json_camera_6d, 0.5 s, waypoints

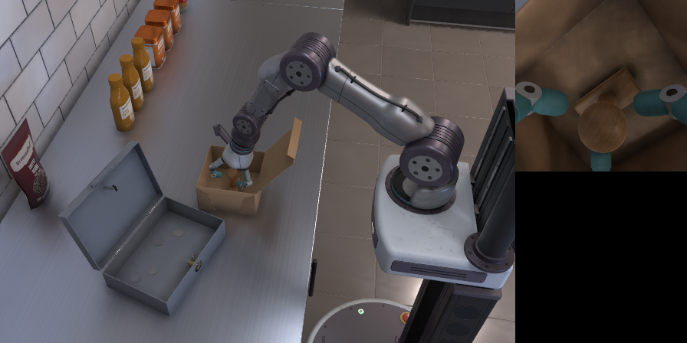R -68 12 1403, -23 58 78, 96 -1 29, 47, tips 0 -31 112, 26 15 112, -26 15 112. Camera 1084, 0 -69 -73
{"arm": {"position": [-0.068, 0.012, 1.403], "rotation": [-0.176, -0.817, 0.550, 0.957, -0.010, 0.291], "gripper": 0.047, "thumb": [0.000, -0.031, 0.112], "index": [0.026, 0.015, 0.112], "middle": [-0.026, 0.015, 0.112]}}

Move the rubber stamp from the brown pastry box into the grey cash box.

{"arm": {"position": [-0.068, 0.012, 1.403], "rotation": [-0.176, -0.816, 0.551, 0.956, -0.009, 0.293], "gripper": 0.026, "thumb": [0.000, -0.022, 0.111], "index": [0.018, 0.010, 0.111], "middle": [-0.018, 0.010, 0.111]}}
